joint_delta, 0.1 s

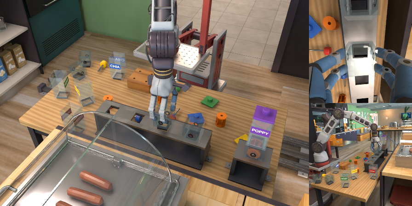R joints -29 34 86 2 56 22, 863 318 156, 7 6 -100, 99 11 8, 51, tips 19 -33 146, 18 34 146, -18 34 146, -18 -33 146. Torso joints 323. Base. Camera 1538 698 865, -65 -40 -65, -52 86 -1

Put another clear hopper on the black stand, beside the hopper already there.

R493527457480558517485t500531489i500455480m500454480r500544481 B500500500
